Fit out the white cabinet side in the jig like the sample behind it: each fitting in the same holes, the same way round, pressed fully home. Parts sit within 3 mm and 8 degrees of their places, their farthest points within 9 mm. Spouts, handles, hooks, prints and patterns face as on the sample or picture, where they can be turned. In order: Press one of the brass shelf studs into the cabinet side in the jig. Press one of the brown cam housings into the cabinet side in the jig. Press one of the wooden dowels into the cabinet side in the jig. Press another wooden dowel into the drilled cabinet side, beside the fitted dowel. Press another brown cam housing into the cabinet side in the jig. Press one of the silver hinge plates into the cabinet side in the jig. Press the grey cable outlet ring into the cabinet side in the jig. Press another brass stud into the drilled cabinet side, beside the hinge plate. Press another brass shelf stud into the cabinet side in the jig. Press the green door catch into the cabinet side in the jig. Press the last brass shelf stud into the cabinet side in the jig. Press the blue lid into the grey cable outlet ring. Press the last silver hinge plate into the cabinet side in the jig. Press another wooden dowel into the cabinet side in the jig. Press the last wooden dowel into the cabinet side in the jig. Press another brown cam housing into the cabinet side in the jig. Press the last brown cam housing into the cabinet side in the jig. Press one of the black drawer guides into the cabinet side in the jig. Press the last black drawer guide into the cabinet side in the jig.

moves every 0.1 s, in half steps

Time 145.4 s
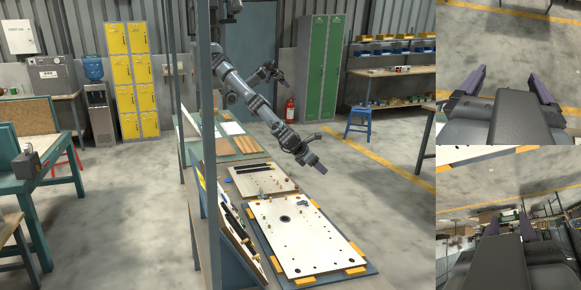C522 R604643522570570514481499598045e548592602 L630607811567572518518507402094e521622792

R498552499e497542498 L500552500e495544497
R500544500e498542499 L498546499e498542499
R500538500e502540501 L500538500e500540500
R502540501e502540501 L501538498e500540500
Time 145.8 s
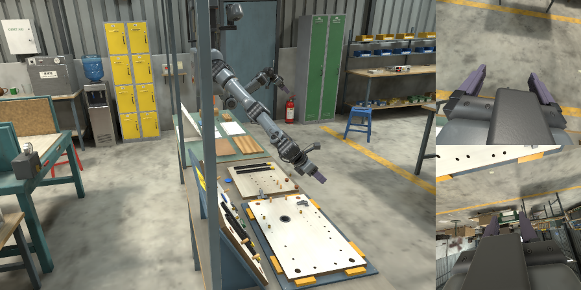C522 R604652522570570514481499598045e548601602 L630617811567572517518507402094e520631791

R502538501e500540500 L500538500e502540501
R500540500e500542500 L500540500e500540500
R498542499e500540500 L500542500e500540500
R500540500e500540500 L499540502e500540500
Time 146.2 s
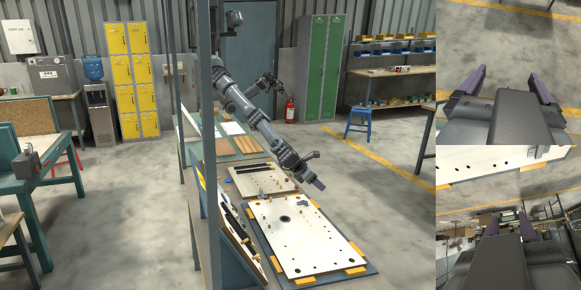C522 R604662522570570514481499598045e548610602 L630627811567572518518507402094e520640791

R500540500e500540500 L500540500e500540500
R500538500e500540500 L500538500e500540500
R500540500e500540500 L500540500e500540500
R500540500e500540500 L500540500e500540500
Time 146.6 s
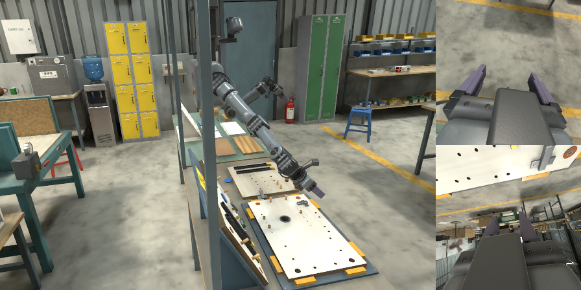C522 R604670522570570514481499598045e548619602 L630634811567572518518507402094e520649791

R500540500e500540500 L500540500e500540500
R500538500e500540500 L500538500e501540498
R500540500e500540500 L500540500e500540500
R500540500e500540500 L500540500e500540500
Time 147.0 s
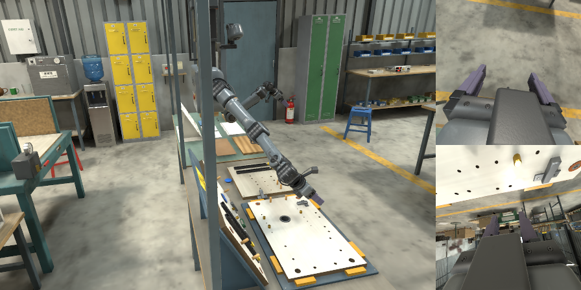C522 R604680522570570514481499598045e548628602 L630644811567572518518507402094e520658791

R500538500e502540501 L500540500e500540500
R500538500e502540501 L500538500e502540501
R500536500e502540501 L500534500e504538500
R500528500e503540502 L500528500e506536501
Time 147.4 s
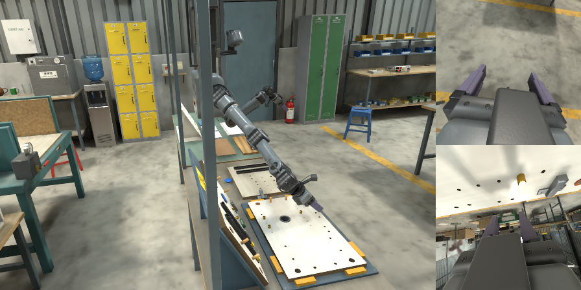C522 R604688522570570514481499598045e548637602 L630653811567572518518507402094e521667791

R500518500e503530502 L500520500e505528503
R500510500 L500510500
hold
hold
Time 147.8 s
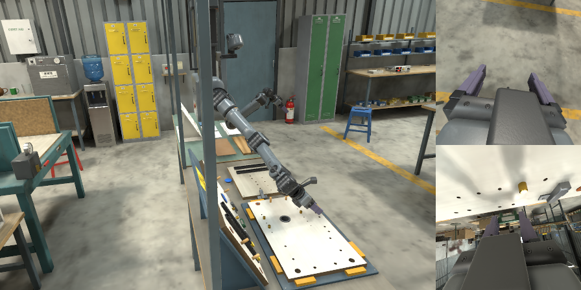C522 R604691522570570514481499598045e548641603 L630655811567572518518507402094e521670792

R500502500
hold
hold
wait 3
R500510500
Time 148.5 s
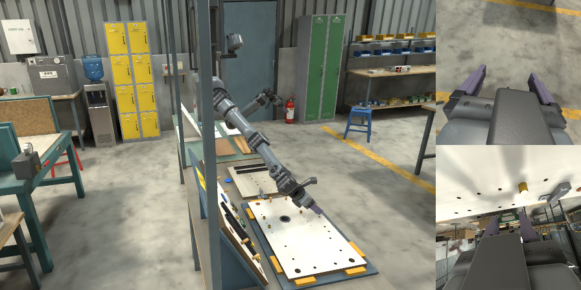C522 R604691522570570514481499598045e548641603 L630655811567572518518507402094e521670792

R501518498498502499500
R500516500
R501512503
R500510500
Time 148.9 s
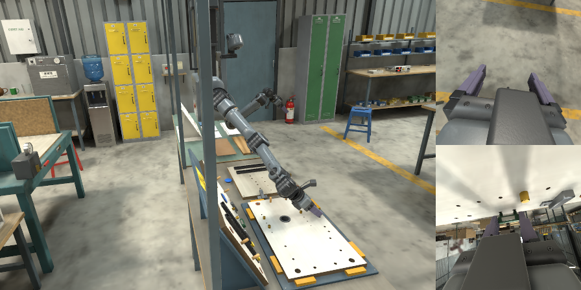C522 R604694522570570513482500598045e548641603 L630655811567572518518507402094e521670792

R501510498
R500510500
R501510503501500503500
hold
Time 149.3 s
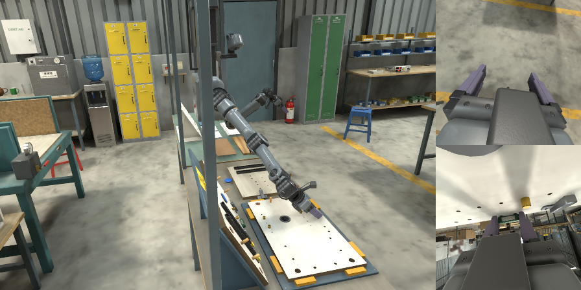C522 R604696522570571513482500598045e547642602 L630656811567572518518507402094e521670792

R500502500500500500500
hold
hold
R502502501500500500510
R502502501500500500509
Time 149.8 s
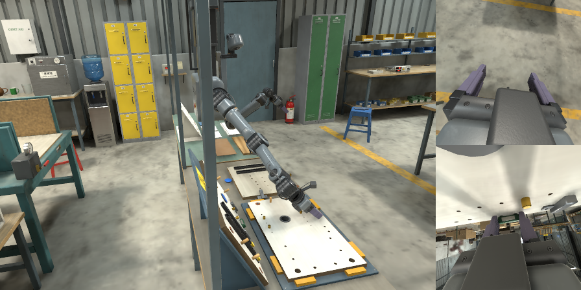C522 R604696522570570513482500598045e547642602 L630656811567572518518507402094e521670792

hold
hold
hold
hold
R500492500
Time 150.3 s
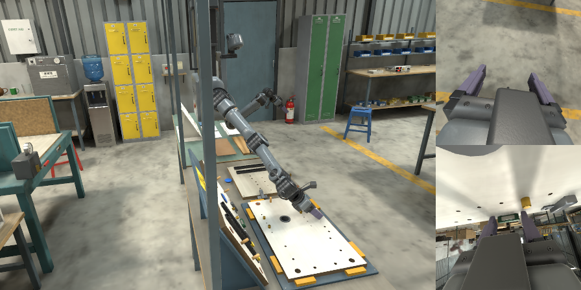C522 R604696522570570513482500598054e547642602 L630656811567572518518507402094e521670792

R500476500
R507470500
R518476501
R519486504
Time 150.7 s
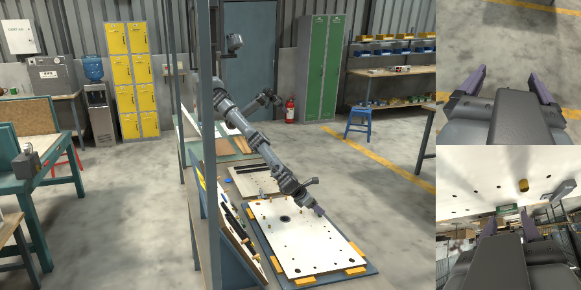C522 R607691523570570513481500598054e549641603 L630656811567572518518507402094e521670792

hold
hold
R498500499501500498460
R501500498501500498460
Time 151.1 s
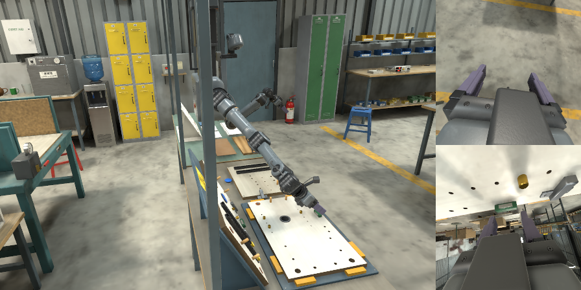C522 R607691523570570513481500598054e550640604 L630656811567572518518507402094e521670792

R501500498500500500460
R500500500500500500460
R499500502500500500463
hold
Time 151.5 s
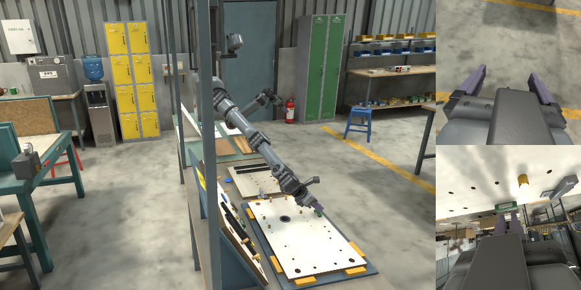C522 R607691523570570513481500598014e550640603 L630656811567572518518507402094e521670792

R500500500
hold
hold
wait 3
R500502500
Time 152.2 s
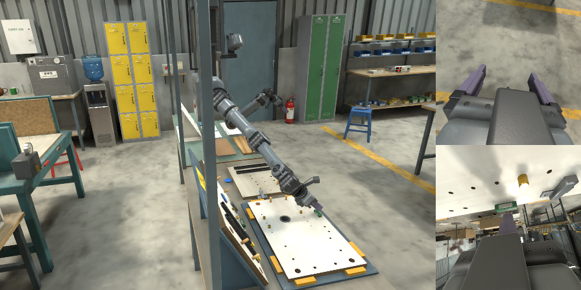C522 R607691523570570513481500598000e550640603 L630656811567572518518507402094e521670792

R502508501
R501516503
R500520507501500503500
R501522510502500504500
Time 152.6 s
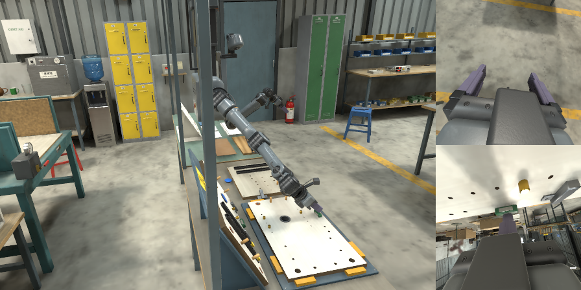C522 R607693523570570513482500598000e549641604 L630655811567572517518507402094e521670792

R502534515502498504500
R503544523502498504500
R503546523
hold
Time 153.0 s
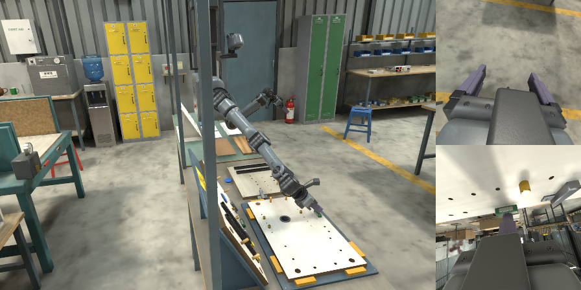C522 R607693523570570514481499598000e549641604 L631656810567572517518506402094e521670792

hold
R503552525503500507500
R503556530
hold
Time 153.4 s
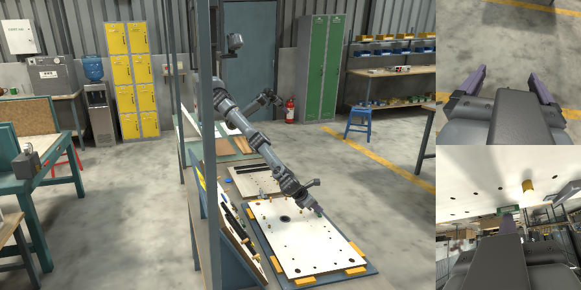C522 R607693522570570513482500598000e549641604 L631656809567572517518506402094e521670792

R492510514502500501510 L493500512
R492510514502500501505
hold
hold
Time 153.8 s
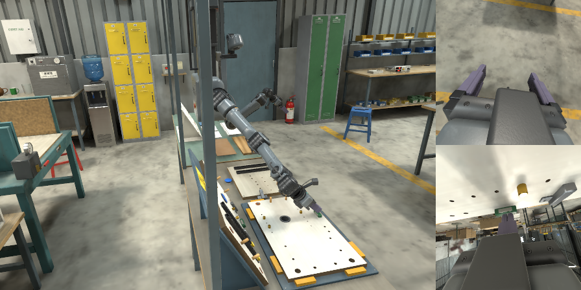C522 R606693523570570513482499598000e549641604 L630656811567572517518507402094e521670792

hold
R503508507
R506508506498498503500
R507520509500498504500
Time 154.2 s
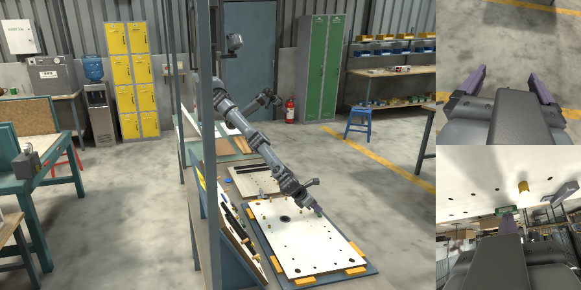C522 R607693523569571513481500598000e549641604 L630656811567572518518507402094e521670792

R505534515
R505550522502500504500
R507564530503500507500
R495506509500500500500
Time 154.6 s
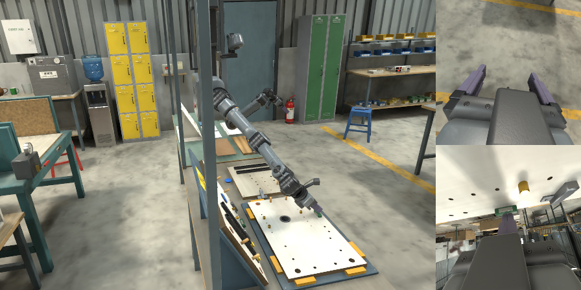C522 R607693523569571514481499598000e549642605 L631656809567572517518506402094e521670792

R494508510500500500500
hold
hold
hold
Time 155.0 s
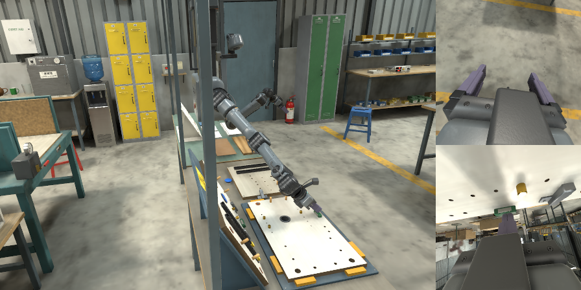C522 R606693524569571513481500598000e550642604 L630656810567572517518507402094e521670792

hold
R500506504 L499498502
R500500504e497490498 L499492502e498490499
R500490504e498482499 L499484502e498480499
R501478503e498474499 L499476502e498474499
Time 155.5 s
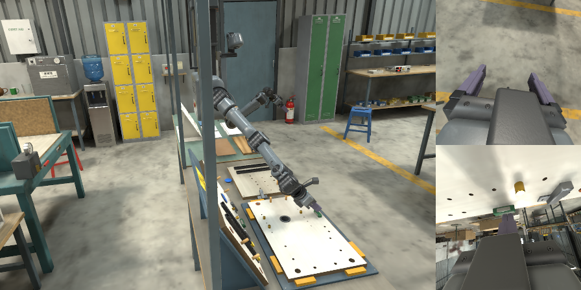C522 R606692524569571514481499598000e549639604 L630653811567572518518507402094e521668792

R500468500e500468500 L500470500e498468499
R498460499e500460500 L500462500e498462499
R500456500e500458500 L500456500e502458501
R502450501e502458501 L500450500e505456503
